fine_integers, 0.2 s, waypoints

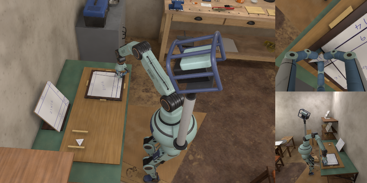R 353 -471 47, 0 0 -100, 95 32 0, 18, tips 0 -17 133, 13 8 132, -16 8 133. Base. Camera 239 896 1443, -2 -65 -76, -100 -4 6
35254,-47091,4706,18318,25518,69,1778,0,-1721,13276,1332,796,13229,-1582,846,13269,0,0,0

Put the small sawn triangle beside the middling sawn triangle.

35029,-47453,4427,18245,25531,-11,314,0,-1155,12920,663,401,12832,-669,317,12629,0,-14,0
